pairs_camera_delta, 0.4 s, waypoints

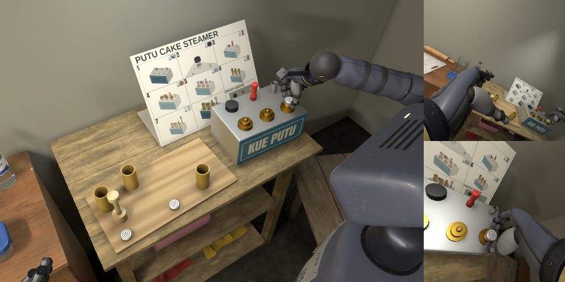R 241 -131 1057, -2 67 75, -20 -73 65, 41, tips 15 19 124, 24 74 126, 7 74 126, -10 42 60, -21 39 55. L -168 193 439, 36 -44 82, 89 43 -16, 96, tips 15 12 123, 21 -106 124, 4 -106 125, -13 -107 122, -28 -104 102. Camera 859, 2 -66 -75

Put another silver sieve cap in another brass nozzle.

R: position x=-23 y=-11 z=-32 rotation rx=+3.6 ry=-2.9 rz=-1.3 grip=-1 thumb thumb_x=+0 thumb_y=+1 thumb_z=+0 index index_x=+0 index_y=+1 index_z=-1 middle middle_x=+0 middle_y=+0 middle_z=+0 ring ring_x=+0 ring_y=-2 ring_z=+5 little little_x=+0 little_y=+1 little_z=+4 | L: position x=+0 y=+0 z=+0 rotation rx=+0.0 ry=-0.1 rz=-0.1
